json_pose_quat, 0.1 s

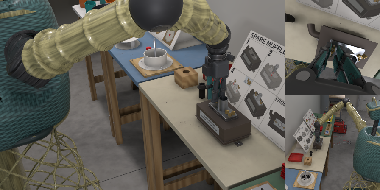R 666 -333 121, 0 0 -100, 0 -100 0, 17. Base. Camera 44 -1318 812, 28 82 -50, 93 -37 -7
{"arm": {"position": [0.666, -0.333, 0.121], "rotation": [0.000, 1.000, -0.001, 0.002], "gripper": 0.017}, "base": [0.000, 0.000, 0.000]}

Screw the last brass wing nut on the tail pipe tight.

{"arm": {"position": [0.666, -0.332, 0.117], "rotation": [0.000, 0.990, -0.141, 0.001], "gripper": 0.001}}
